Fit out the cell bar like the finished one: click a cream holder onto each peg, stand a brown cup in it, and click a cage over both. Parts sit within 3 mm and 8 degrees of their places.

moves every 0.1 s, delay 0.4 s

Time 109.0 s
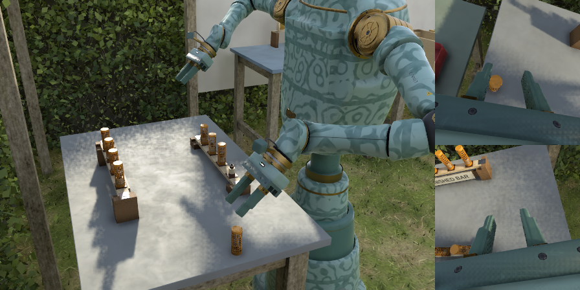C525 R464611619431564467457500590038e538549694 L507636448433568471461500592046e607581432

hold
hold
L500508501
L500516501
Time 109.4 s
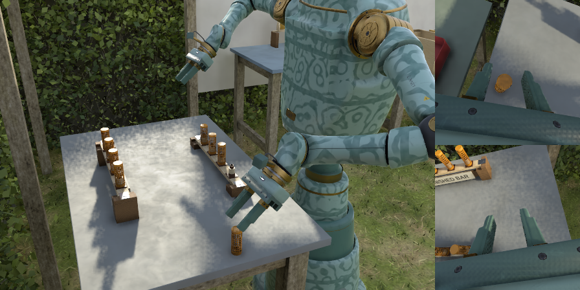C525 R464611619431564467457500590038e538549694 L507643445434568469458500591046e607584434

L500521500
L500521500
L501517500
L501512500
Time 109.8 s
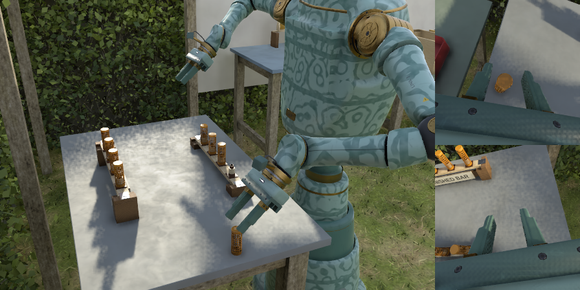C525 R464611619431564467457500590038e538549694 L507645446434568469458500591046e606584434

hold
L500502500
hold
hold
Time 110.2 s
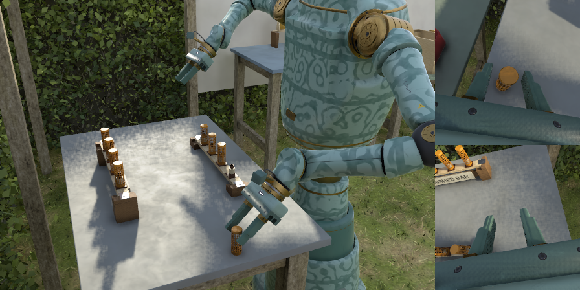C525 R464611619431564467457500590038e538549694 L507653446434568469458500591046e606589436

L500499500500500500460
L500499500500500500460
L501499500500500500460
L501500500500500500490
L500498500500500500490
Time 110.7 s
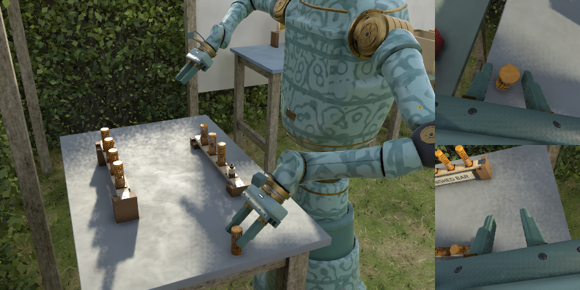C525 R464611619431564467457500590038e538549694 L507654446434568469458500591046e606590437

L500488502500500500490
L500477505500501500500
L500470515500504500500
L500467526500506500500
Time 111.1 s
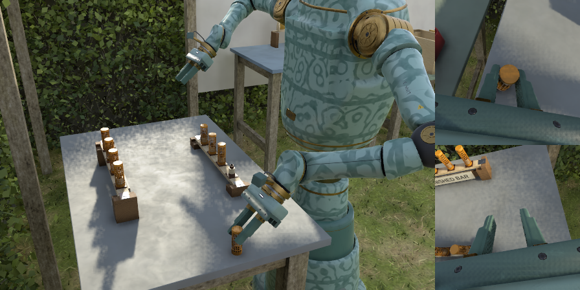C525 R464611619431564467457500590038e538549694 L507654446434568469458500591025e606590437

L499468538500509500500
L499472546500511500500
L499476551500512500500
L500479553500513500500
